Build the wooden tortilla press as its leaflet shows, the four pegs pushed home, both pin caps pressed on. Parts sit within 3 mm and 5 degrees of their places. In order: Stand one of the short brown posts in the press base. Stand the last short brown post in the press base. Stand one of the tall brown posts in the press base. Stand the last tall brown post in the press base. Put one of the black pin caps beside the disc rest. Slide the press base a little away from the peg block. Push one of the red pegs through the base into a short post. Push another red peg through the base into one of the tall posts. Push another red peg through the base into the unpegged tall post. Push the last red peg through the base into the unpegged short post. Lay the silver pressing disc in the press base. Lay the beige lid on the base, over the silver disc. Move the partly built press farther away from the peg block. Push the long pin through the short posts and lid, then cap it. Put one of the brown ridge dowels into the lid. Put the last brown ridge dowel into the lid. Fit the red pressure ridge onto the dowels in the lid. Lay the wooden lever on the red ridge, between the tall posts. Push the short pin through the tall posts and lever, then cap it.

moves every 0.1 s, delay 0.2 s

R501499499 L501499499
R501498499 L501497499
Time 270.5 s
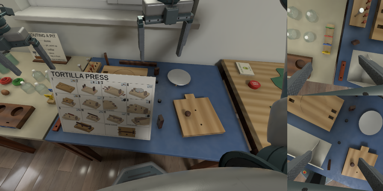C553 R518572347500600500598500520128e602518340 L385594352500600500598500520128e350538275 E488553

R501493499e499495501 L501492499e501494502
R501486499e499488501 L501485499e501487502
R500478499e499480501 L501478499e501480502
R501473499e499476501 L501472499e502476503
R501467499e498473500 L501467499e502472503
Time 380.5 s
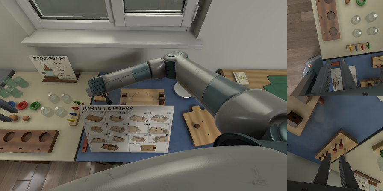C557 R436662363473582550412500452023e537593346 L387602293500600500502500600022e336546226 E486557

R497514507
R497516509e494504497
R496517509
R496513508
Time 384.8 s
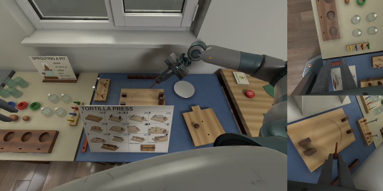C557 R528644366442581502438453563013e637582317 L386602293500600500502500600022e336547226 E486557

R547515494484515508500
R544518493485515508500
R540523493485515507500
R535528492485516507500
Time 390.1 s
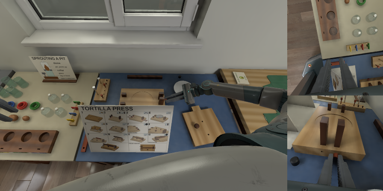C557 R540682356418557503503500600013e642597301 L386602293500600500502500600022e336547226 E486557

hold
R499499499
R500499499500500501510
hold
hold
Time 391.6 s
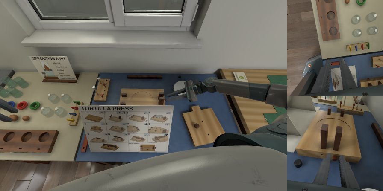C557 R543672357418557502502500600023e646590300 L386602293500600500502500600022e336547226 E486557

R477452520499493502500
R464461522499492501500
R455472522499492500500
R447484520499493499500
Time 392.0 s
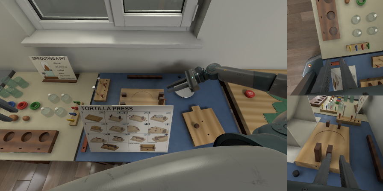C557 R537656364417555494494501600023e643586307 L386602293500600500502500600022e336547226 E486557

R443493518500494498500
R440501516501495496500
R439507514501495495500
R439510512501496494500
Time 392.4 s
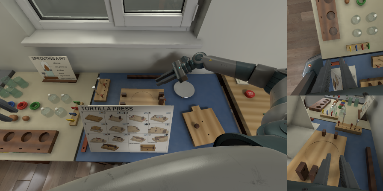C557 R517652371419557487486502599023e629591321 L386602293500600500502500600022e336547226 E486557

R439512510502497494500
R440514508502497493500
R440514507503497493500
R440514506503498492500
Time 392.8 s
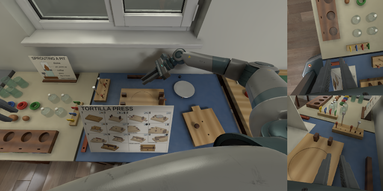C557 R495657375424563484481502598023e611594334 L387602293500600500502500600022e336547226 E486557

R439513506503498491500
R439511505503499491500
R439508505504499491500
R439505505504499491500
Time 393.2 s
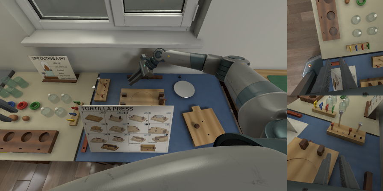C557 R473662378431571483478502597023e589594343 L387602293500600500502500600022e336547226 E486557

R440501506504499490500
R443497508503500491500
R448494509503500492500
R459493508502500494500
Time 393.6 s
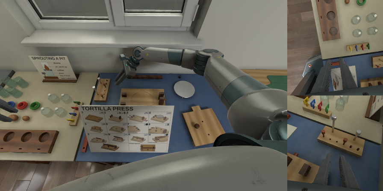C557 R452663380440579485476501597023e565591349 L387602293500600500502500600022e336547226 E486557

R471494506
R485496503501501498500
hold
hold
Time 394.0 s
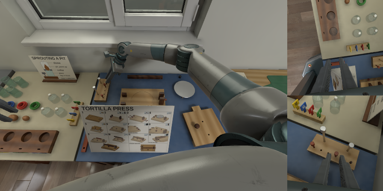C557 R440662383445582486476501597023e549587350 L387602293500600500502500600022e337546226 E486557

hold
hold
hold
hold
R502499499
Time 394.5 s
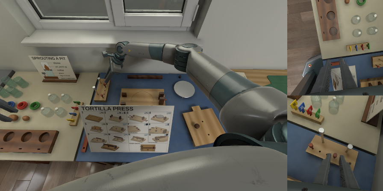C557 R439662383445582487477500597023e549587350 L387602293500600500502500600022e336546226 E486557

hold
hold
R502499499
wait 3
R499501498
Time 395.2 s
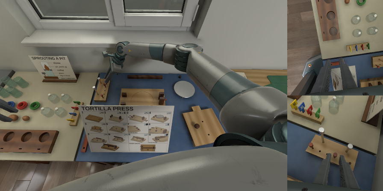C557 R439662383445582487477500597023e549587350 L387602293500600500502500600022e336546226 E486557

R497504498
R493509497500500501500
R491513498
R489515497
R488516496
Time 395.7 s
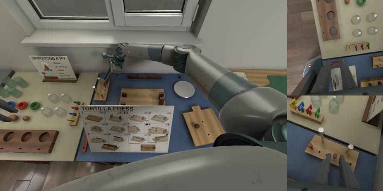C557 R437665382444582486477500597023e547589349 L387602293500600500502500600022e336546226 E486557

R491513496
R493510497
hold
R499502498
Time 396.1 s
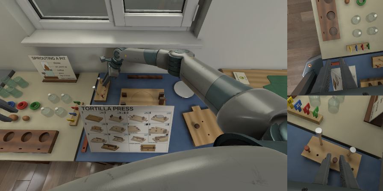C557 R433670381444582486477500597023e541592347 L387602293500600500502500600022e336546226 E486557

hold
hold
hold
R501499499500500500477
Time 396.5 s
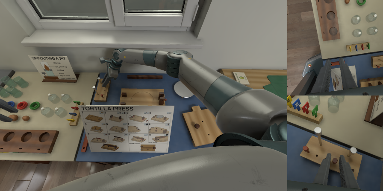C557 R433671381444582486477500597023e541592347 L387602293500600500502500600022e336546226 E486557

hold
hold
hold
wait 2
R501494499
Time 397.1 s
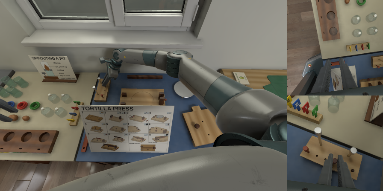C557 R433671381444582486477500597013e541592347 L387602293500600500502500600022e336546226 E486557

R501489499
R502480499
R503474499501499501500
R506471497502496502500
R510472494503493504500
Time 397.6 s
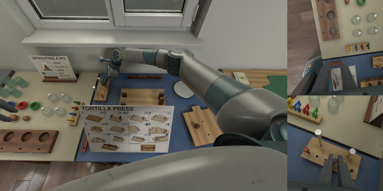C557 R433667381444582487477500597013e543589349 L387602293500600500502500600022e336546226 E486557

R516476490505489507500
R522480489507486509500
R526483487509484511500
R529485486510484512500
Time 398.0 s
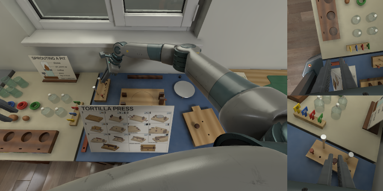C557 R437658379441579486468494595013e553587351 L387602293500600500502500600022e336546226 E486557

R531486486511484512500
R534487485511484511500
R536487486512484510500
R538488486513484510500
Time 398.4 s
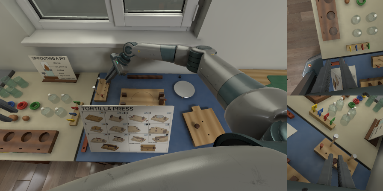C557 R446653375434573483452476585013e569590349 L387602293500600500502500600022e336546226 E486557

R540488487514484510500
R542489486514485510500
R543489487514485510500
R544490487514485509500
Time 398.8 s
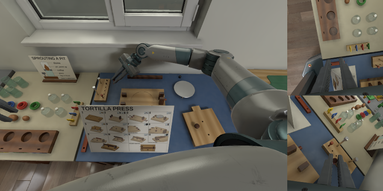C557 R460649370429568482441457568013e586592345 L387602293500600500502500600022e336547226 E486557

R545491488515486509500
R545492487515486508500
R546493488516486508500
R547493488517486507500
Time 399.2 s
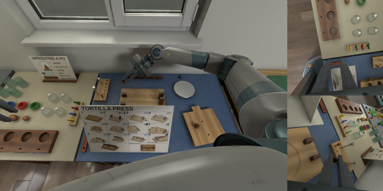C557 R475645366425563481437439548013e603594338 L387602293500600500502500600022e336547226 E486557

R548495489517486507500
R547495489517487507500
R547497490517487507500
R547498489517487506500
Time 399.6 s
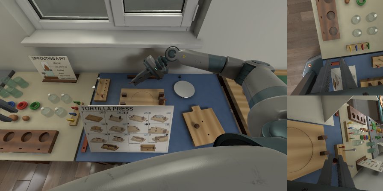C557 R492644362423561481437426523013e618593329 L387602293500600500502500600022e336547226 E486557

R547499490518487506500
R546499490518487505500
R545501490518487505500
R545502490518487505500
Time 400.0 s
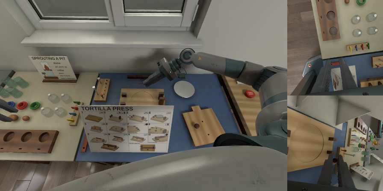C557 R508643359421559482441419496013e631591319 L386602293500600500502500600022e336547226 E486557

R545504491518488505500
R544505491518488504500
R542507491519488504500
R541508491519488503500
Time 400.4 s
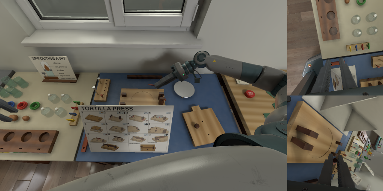C557 R524644356420558483448420469013e641588309 L386602293500600500502500600022e336547226 E486557

R539510492519488503500
R538512492519488503500
R536515492519488503500
R534517493520488502500
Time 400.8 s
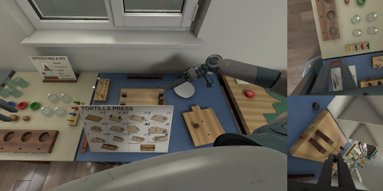C557 R538647353420558485458429444013e648584301 L386602293500600500502500600022e336547226 E486557

R531519493520489502500
R528521493520489501500
R524525493519489501500
R520527493520489501500
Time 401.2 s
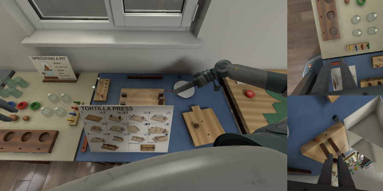C557 R550654351420559488469444423013e652582294 L386602293500600500502500600022e336547226 E486557

R514531493520490501500e501507492
R509533494520490501500e499510493
R502535494521491502500
R497535495521491502500
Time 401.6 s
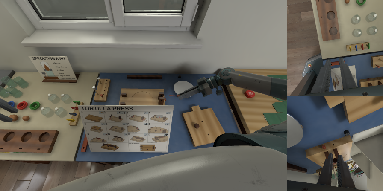C557 R557664348421561493481464409013e653584291 L386602293500600500502500600022e335547226 E486557

R493534495520492502500
R490530496519493502500
R490524496515495502500
R492516497511497502500
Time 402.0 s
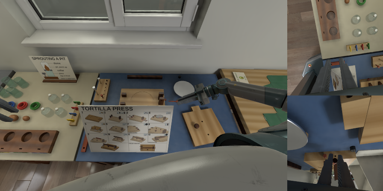C557 R556677347420559499492488401013e650593288 L386602293500600500502500600022e335547226 E486557

R495508498506498501500
hold
hold
hold
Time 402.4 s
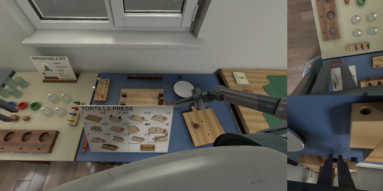C557 R553683346418558503497500400013e649597286 L386602293500600500502500600022e336547226 E486557

hold
hold
hold
R499499500
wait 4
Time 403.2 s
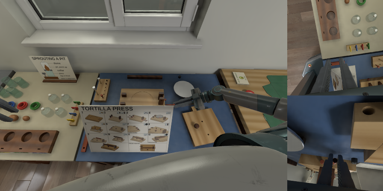C557 R553683346418558503497500400013e649597286 L386602293500600500502500600022e336547226 E486557

hold
R499500499
hold
R498501499
R497500499
R495500499
R494499499
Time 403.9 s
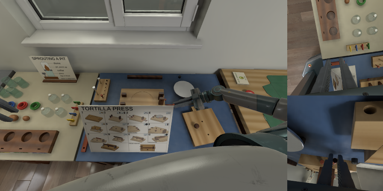C557 R552683346418558503497500400013e648598286 L386602293500600500502500600022e336547226 E486557

R494499499
R494499500
R493499500
R493499500
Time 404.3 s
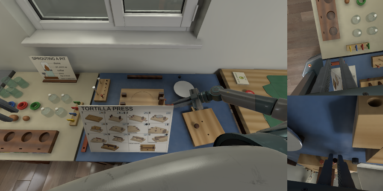C557 R550683346418558503497500400013e648598287 L386602293500600500502500600022e336547226 E486557

R493499500
R494499499
R494499499
R493499499
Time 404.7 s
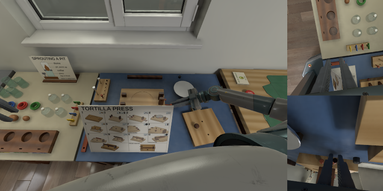C557 R548683347418558503497500400013e647599288 L386602293500600500502500600022e336547226 E486557

R493499499500500501500
R493499499
R494499499
R494499499
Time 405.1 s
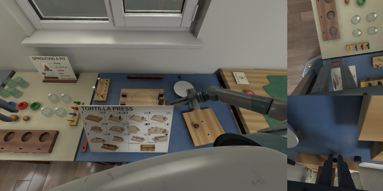C557 R545683347418557503497500400013e646600288 L386602293500600500502500600022e336547226 E486557

R494499499
R493499500
R493499500
R493499500
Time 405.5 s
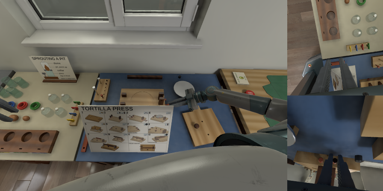C557 R543683346418557503497500400013e645601289 L386602293500600500502500600022e336547226 E486557

R494499499
R494499499
R494499499
R495499499
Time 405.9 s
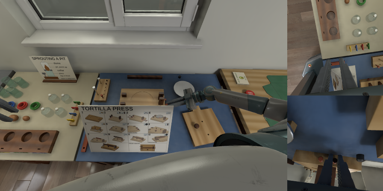C557 R541683347418557503497500400013e645602290 L386602293500600500502500600022e336547226 E486557

R496499499
hold
hold
hold
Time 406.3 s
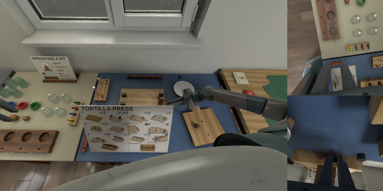C557 R539683347418557503497500400013e644602290 L386602293500600500502500600022e335547226 E486557

R499499499
R500499499500500500510
hold
hold
hold
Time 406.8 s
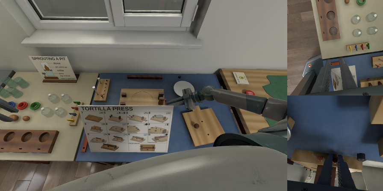C557 R539683347418557503497500400023e644602290 L386602293500600500502500600022e336547226 E486557

hold
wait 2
R503494499
R506488499
R510478498500500501500
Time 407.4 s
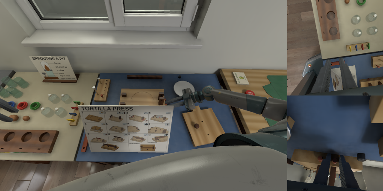C557 R540683347418557503497500400023e645602290 L386602293500600500502500600022e336547226 E486557

R511469495500499502500
R508458490500497503500
R503450484500496504500
R496445478499494505500
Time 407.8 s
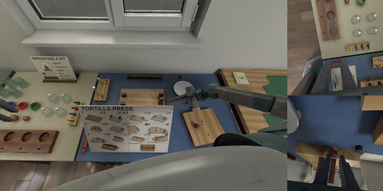C557 R543673345417556502498500400023e649594289 L386602293500600500502500600022e336547226 E486557

R490441475499493506500
R488442474498492507500
R488446475499493507500
R491457479499494506500
